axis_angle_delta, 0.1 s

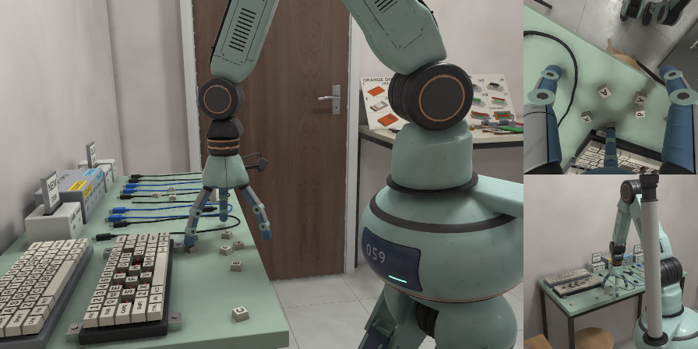R 312 -175 872, 1 0 -100, 35 94 0, 142, tips 0 -82 147, 71 41 146, -72 41 146. Base. Camera 646 564 1173, -48 -85 -23, -87 49 -2

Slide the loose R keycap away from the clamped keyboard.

position: -0.9 0.3 -0.1; rotation: -0.11 0.99 0.02 0.2; thumb: 0.0 0.0 -0.1; index: 0.0 0.0 0.0; middle: 0.1 0.0 0.0
base: 0.0 0.0 0.0
